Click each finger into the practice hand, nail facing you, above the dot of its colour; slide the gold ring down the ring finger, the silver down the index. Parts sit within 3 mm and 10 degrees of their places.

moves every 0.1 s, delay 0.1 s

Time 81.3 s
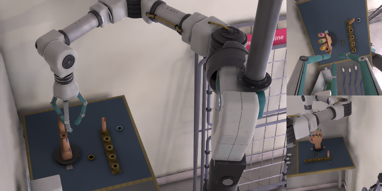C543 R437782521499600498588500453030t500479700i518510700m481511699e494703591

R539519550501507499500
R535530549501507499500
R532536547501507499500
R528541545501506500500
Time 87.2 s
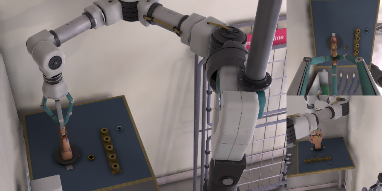C543 R426786523502600500597498474010t500490699i510506699m489507699e488704585

R501507499500500499500
R501508499
R501507499
hold
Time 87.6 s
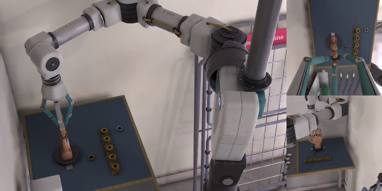C543 R426788523503600499596496473010t500490699i509506699m489507699e488705584

hold
hold
R501503499
R501508499
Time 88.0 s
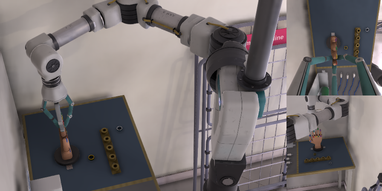C543 R426790523503600499596496473010t500490699i509506699m489507699e488706584

R501513499
R501515499t500507498m515493495
R501516500
Rt500509497i487492495m513492496
